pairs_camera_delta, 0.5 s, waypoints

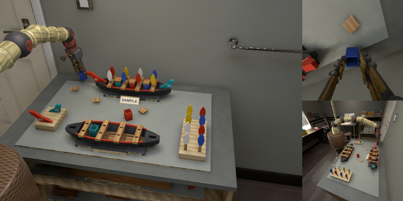R -432 -178 1713, 14 68 72, -82 -33 47, 36. Base. Camera 966, -1 -81 -59

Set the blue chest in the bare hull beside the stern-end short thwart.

position x=+11 y=-66 z=-75 rotation rx=-0.1 ry=+6.2 rz=+4.5 grip=-9 | base forward=+0 left=+0 turn_left=+0.0
